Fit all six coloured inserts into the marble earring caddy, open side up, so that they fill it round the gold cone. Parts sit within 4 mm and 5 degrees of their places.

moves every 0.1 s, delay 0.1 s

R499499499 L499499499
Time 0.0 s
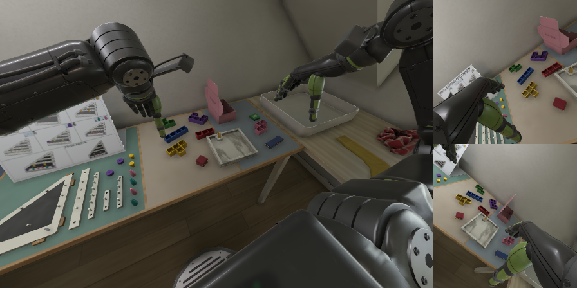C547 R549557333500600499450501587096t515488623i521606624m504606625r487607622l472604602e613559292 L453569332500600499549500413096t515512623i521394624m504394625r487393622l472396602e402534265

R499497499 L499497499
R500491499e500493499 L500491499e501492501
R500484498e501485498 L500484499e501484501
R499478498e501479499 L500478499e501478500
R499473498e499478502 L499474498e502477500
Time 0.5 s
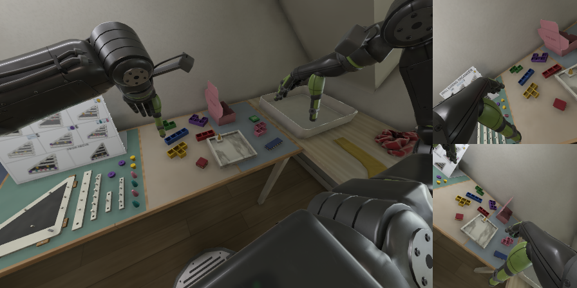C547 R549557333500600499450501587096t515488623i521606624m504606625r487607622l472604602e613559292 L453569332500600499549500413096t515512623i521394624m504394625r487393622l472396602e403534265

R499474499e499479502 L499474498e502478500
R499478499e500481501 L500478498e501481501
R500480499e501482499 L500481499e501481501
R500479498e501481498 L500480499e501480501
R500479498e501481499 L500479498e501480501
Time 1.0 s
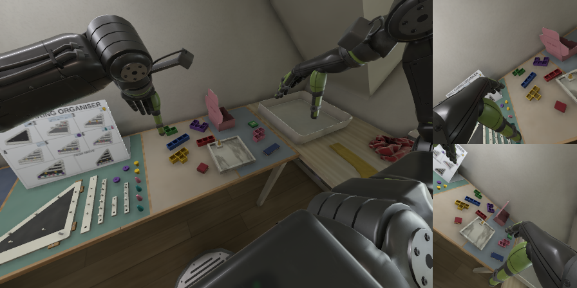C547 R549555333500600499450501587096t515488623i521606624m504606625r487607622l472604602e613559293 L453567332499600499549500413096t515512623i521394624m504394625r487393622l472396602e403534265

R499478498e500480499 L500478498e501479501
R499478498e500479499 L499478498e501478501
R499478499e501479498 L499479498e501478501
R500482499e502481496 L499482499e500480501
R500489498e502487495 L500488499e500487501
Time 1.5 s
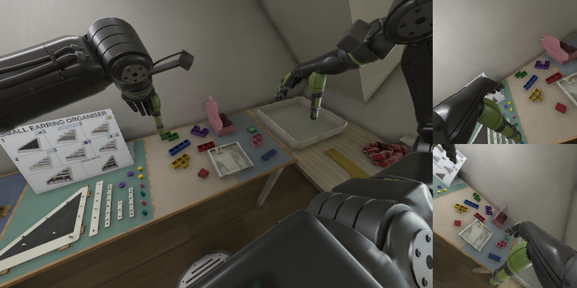C547 R549556333500600499450501587096t515488623i521606624m504606625r487607622l472604602e613560293 L453568332499600499549500413096t515512623i521394624m504394625r487393622l472396602e403535265

hold
R500498498
hold
hold
hold
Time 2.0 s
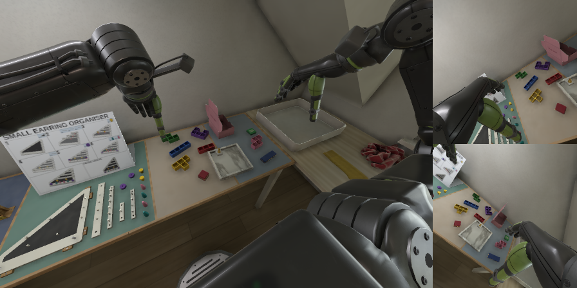C547 R549557333500600499450501587096t515488623i521606624m504606625r487607622l472604602e614559291 L453569332499600499549500413096t515512623i521394624m504394625r487393622l472396602e403535265

B501502501
L499499498 B507508505
L498499498 B515519510
B523530516
B529539520
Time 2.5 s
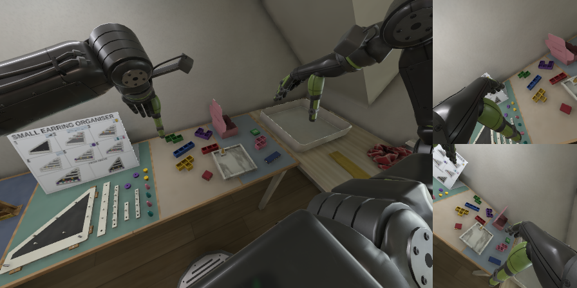C547 R548557333499600499451500587096t515488623i521606624m504606625r487607622l472604602e613559291 L452569331499600499549500413096t515512623i521394624m504394625r487393622l472396602e401535266

B534545523
B536548525
B536548525
B533544523
B528537520
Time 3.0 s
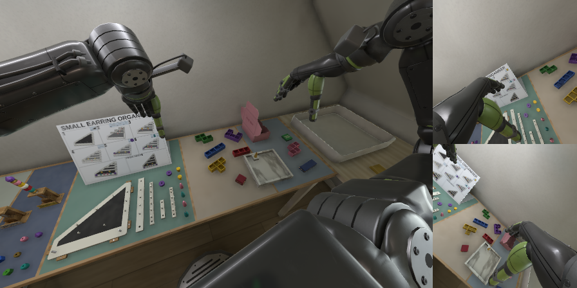C547 R550557333501600499450501587096t515488623i521606624m504606625r487607622l472604602e615559291 L453569331500600499549499413096t515512623i521394624m504394625r487393622l472396602e404534265

B521529515
R504499497 B514519510
hold
hold
hold
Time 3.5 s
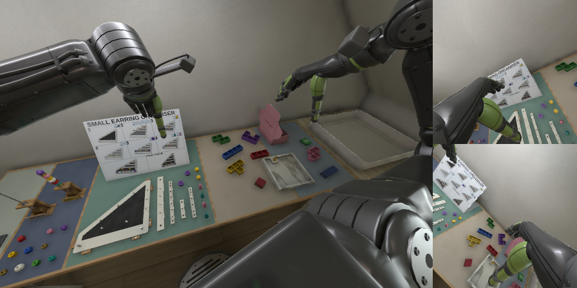C547 R550557333501600499451501587096t515488623i521606624m504606625r487607622l472604602e616560291 L454569331500600499549499413096t515512623i521394624m504394625r487393622l472396602e405534265

hold
hold
hold
hold
hold
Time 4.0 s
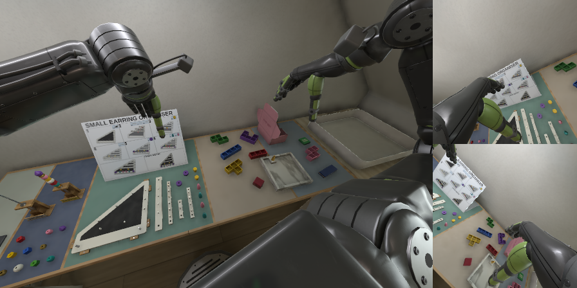C547 R549557333501600499450501587096t515488623i521606624m504606625r487607622l472604602e614559292 L453569332500600499549499413096t515512623i521394624m504394625r487393622l472396602e403535265

hold
hold
hold
Ri499500500m500493500r500499500
Ri497500500m500467494r500480501l501492504
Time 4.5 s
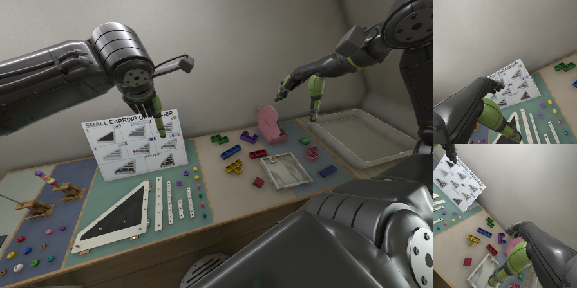C547 R549557333500600499450501587096t515488623i521606624m504606625r487607622l472604602e613559291 L453569332499600499549500413096t515512623i521394624m504394625r487393622l472396602e402534265

Ri495500500m501445473r501448487l503463506
Rm502451457r502439457l507440486
R500499498i497500500m502475462r502461448l506449460 L500499498
Rm501493480r502488463l506477456
Rm500498493r501499489l501497473
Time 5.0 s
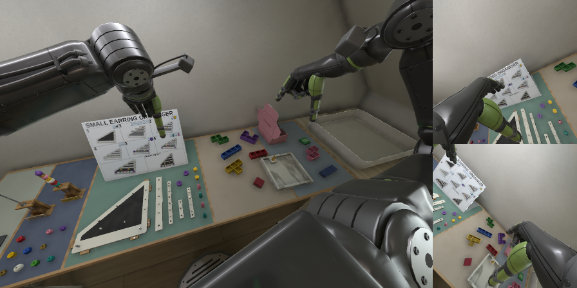C547 R549557333500600499450501587072t515488623i515605624m506544581r490540575l480539578e613559291 L453569331499600499549500413096t515512623i521394624m504394625r487393622l472396602e402535265

Rm500500495r500500498l500500490
Rm500500496r500500498l500500496
hold
Rr500500498e498503503 Le501501501
hold
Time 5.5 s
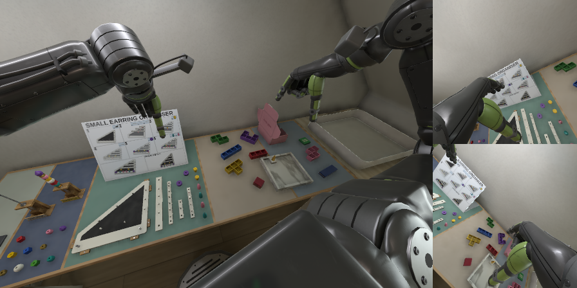C547 R549557333500600499450501587072t515488623i515605624m506544574r490540567l479539560e614559291 L453569332499600499549500413096t515512623i521394624m504394625r487393622l472396602e402535265

Re498504505 Le501500501
hold
Re497505504
R499499498
Re497504504
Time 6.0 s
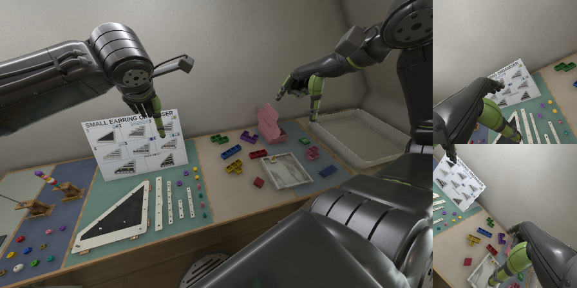C547 R549557333500600499451501587072t515488623i515605624m506544574r490540567l479539560e612561294 L453569331499600499549500413096t515512623i521394624m504394625r487393622l472396602e402534265

hold
R499499499e497504504
Re496506506
R499499498
Re497504504
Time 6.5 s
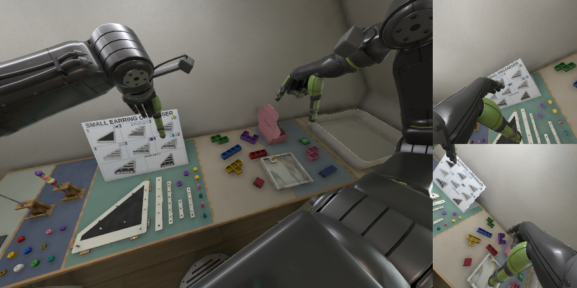C547 R549557333501600499451501587072t515488623i515605624m506544574r490540567l479539560e611563296 L453569331499600499549500413096t515512623i521394624m504394625r487393622l472396602e402535265

Re495506507
R499498498
R499499499500499500500t500505501i500491501e495504506
R498502503t500512501i500484501e496506505
R497506508501498499500t500514501i500485501
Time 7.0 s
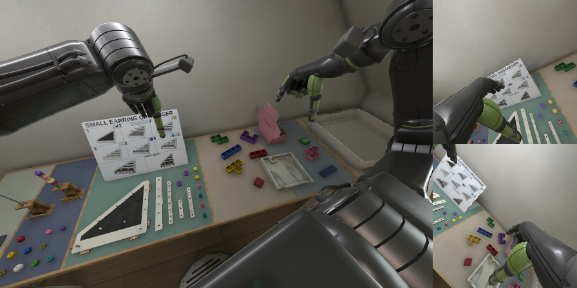C547 R549557334501600499450501587065t515491624i515598625m506544574r490540567l479539560e609565299 L453569331499600499549500413096t515512623i521394624m504394625r487393622l472396602e402535265

R498514519502496497500t500513500i500487500
R499522529502495496500t500512500i500488500
R499530536503494496500t500513500i500495500
R498535539503493496500t500505500i500496500
R498541539504492496500t500504500
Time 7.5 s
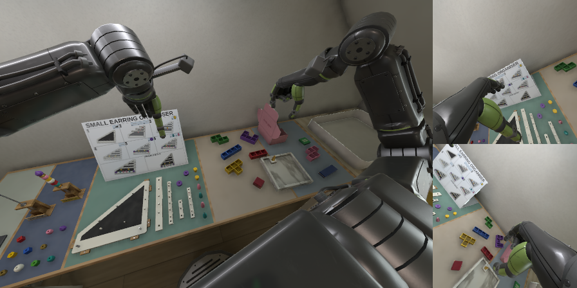C547 R548569348506600502443502582035t515512624i515580625m506544574r490540567l479539560e608570299 L453569331499600499549500413096t515512623i521394624m504394625r487393622l472396602e402535265

R499545539504492496500t500503500
R499548538504493496500t500510499i501489499m500500499r500501498l500500499e497514499
R498551539505493496500t500502500i500499500m501500500r500500499l500501500e497509501
R498554539505493497500t500499500m500500501e498504502
R499555539505493497500m500500501l500500501e495502507
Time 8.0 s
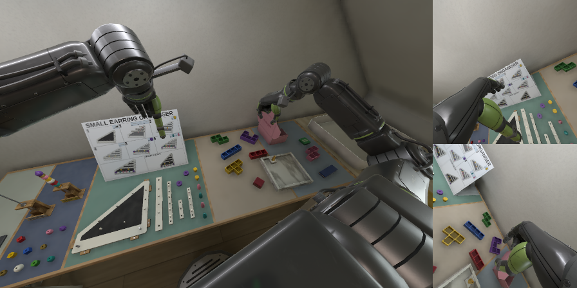C547 R547595371512599509432502573026t515518624i515574625m507543574r490540566l478539559e607575299 L453569331499600499549500413096t515512623i521394624m504394625r487393622l472396602e402535265

R499555540505492497500e486516513
R498555540505492497500i500501500
R496554539505493497500
R497552539505493496500
R497549539505492496500
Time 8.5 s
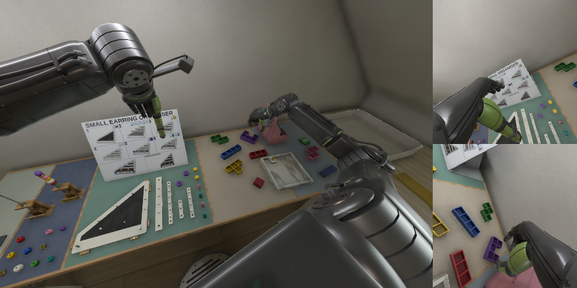C547 R547626393516597518423501563030t515516624i515578625m506543575r490540566l478539560e598586305 L453569331499600499549500413096t515512623i521394624m504394625r487393622l472396602e402535265

R497546538505492497500
R498541533505494498500
R499536526504495498500
R499530515503497498500
R499523506
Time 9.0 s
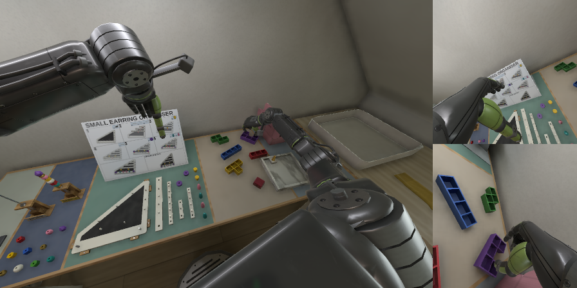C547 R546649411517595526416501554030t515516624i515578625m506543575r490540566l478539560e578597315 L453569331499600499549500413096t515512623i521394624m504394625r487393622l472396602e403535265

R500515501
R500509499
hold
R499500498
hold
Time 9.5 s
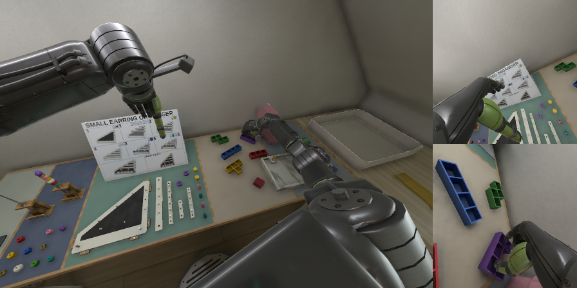C547 R546656413518595527416501554030t515516624i515578625m506543575r490540566l478539560e573599316 L453569331499600499549500413096t515512623i521394624m504394625r487393622l472396602e403535265

hold
hold
hold
R500497498
R499496497
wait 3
R500500501
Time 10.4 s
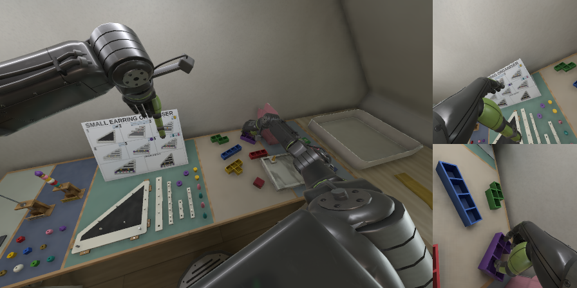C547 R546656412518595527416500554030t515516624i515578625m506543575r490540566l478539560e574600316 L453569331499600499549500413096t515512623i521394624m504394625r487393622l472396602e403535265

R501502503
R501502503
R501502502500500501500
R500503500
R500505499501500500500
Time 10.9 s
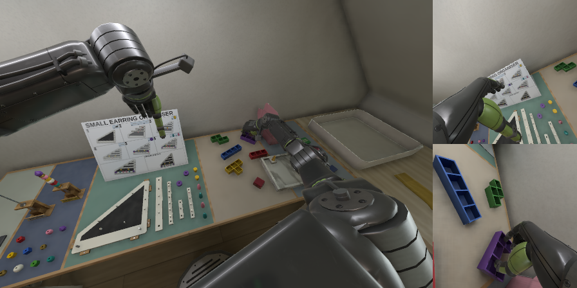C547 R547658414517595527416500554030t515516624i515578625m506543575r490540566l478539560e571599317 L453569331499600499549500413096t515512623i521394624m504394625r487393622l472396602e403535265

R500508498
R499509498
R499506498
R499503498
R500501498
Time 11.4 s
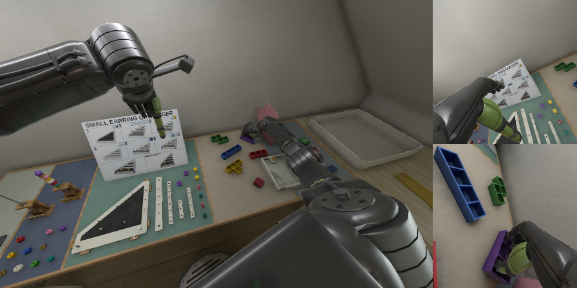C547 R547662414517595528416499554030t515516624i515578625m506543575r490540566l478539560e569600317 L453569331499600499549500413096t515512623i521394624m504394625r487393622l472396602e403535265

hold
hold
hold
Rt500505500i500495500
hold
Rt500505500i500495500
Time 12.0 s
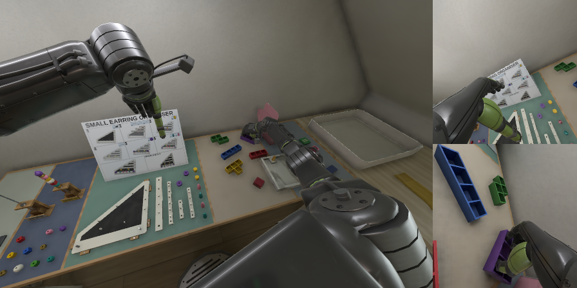C547 R547663414517595528416499554026t515518624i515575625m506543575r490540566l478539560e568601317 L453569331499600499549500413096t515512623i521394624m504394625r487393622l472396602e403535265

Rt500504500i500495500
Rt500504500
Rt500499500i499500500
Rt500503499i500496499m500500499l501500499
Rt500508498i501491498m500500497r500500498l501500497
Rt501511498i502489498r500500497
Rm500500497r500500497l501500497
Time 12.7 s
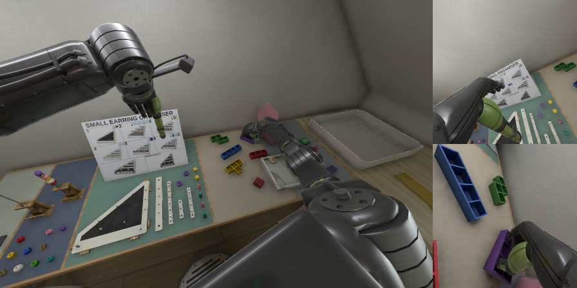C547 R547663414517595528416499554020t515522624i515570625m506544573r490540565l479539558e568600317 L453569331499600499549500413096t515512623i521394624m504394625r487393622l472396602e403535265

R499494498t501511498i501490498m500500497r500500497l501500497
R499487498m500500497r500500497
R499477495500503500500m500500497r500500497l500500498
R498468488500508500500m500500497r500500497l500500498
R496465478500513500500e529501482
